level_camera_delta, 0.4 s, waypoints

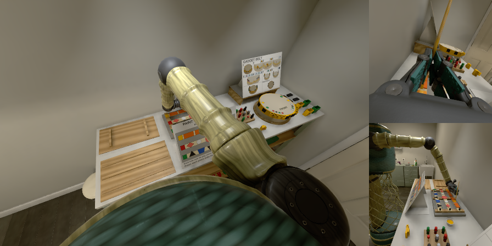R 88 682 834, 93 -2 37, 37 0 -93, 7. Base. Head -27 50. Camera 823, 0 76 65, 100 0 0

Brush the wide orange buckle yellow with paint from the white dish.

R500513500500500500493 B500500500
